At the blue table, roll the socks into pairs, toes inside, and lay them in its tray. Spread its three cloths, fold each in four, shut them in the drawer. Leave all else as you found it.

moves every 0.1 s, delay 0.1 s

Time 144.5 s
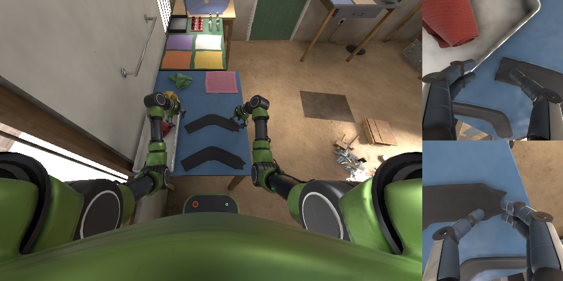C564 R541694373500600500591500459027t500478645i512521646m488521647e554649280 L447683372500600500575501566053t500536645i512466647m488465647e440650277 E500563

R500503499 L521515499500510500500t500495500i500506500m500505500
R500503499 L520517499500509500500t500495500i500506500m500505500
R500502499 L519517499501509500500t500495500i500506500m500505500
R500502499 L517517499501508499500t500495500i500506500m500505500
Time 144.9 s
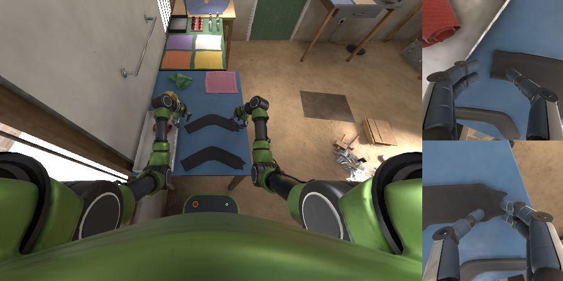C564 R541695373500600500591500459027t500478645i512521646m488521647e554649280 L454688372499600499583501556041t500530645i512472647m488471647e442650277 E500563

R500502499 L516517499500508499500t500495500m500505500
L513514499500506500500t500495500m500505500
L508508499t500497499i500503499m500503499
Lt500499500i500501500m500502500
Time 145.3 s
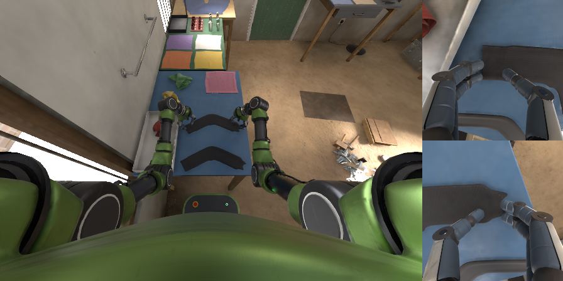C564 R541696373500600500591500459027t500478645i512521646m488521647e554649280 L460694372500600500587500549030t500524645i512478647m488477647e443650278 E500563

Lt500499500
L500500499
hold
R500500499 L500501499
